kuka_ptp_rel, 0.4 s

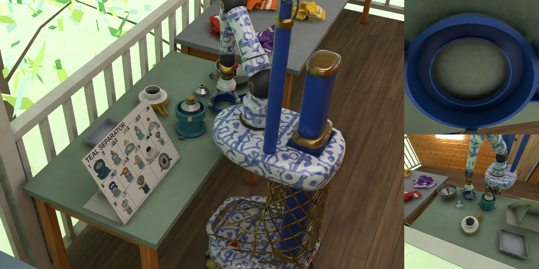R joints 31 43 -9 127 28 12 63, 334 -222 767, 0 -1 -100, -61 -79 1, 135, tips 0 -77 147, 65 37 147, -64 37 147. Torso joints 543. Base. Camera -616 1555 2242, 40 -66 -64, -85 -52 1

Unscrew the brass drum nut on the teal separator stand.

PTP_REL {A1 -3.52, A2 -5.13, A3 -3.83, A4 1.33, A5 -1.29, A6 4.44, A7 1.65}
GRIP(142.1)
SET_thumb({thumb_x 0.0, thumb_y -3.7, thumb_z 0.0})
SET_index({index_x 5.8, index_y 3.7, index_z -0.2})
SET_middle({middle_x -4.8, middle_y 2.6, middle_z 0.0})
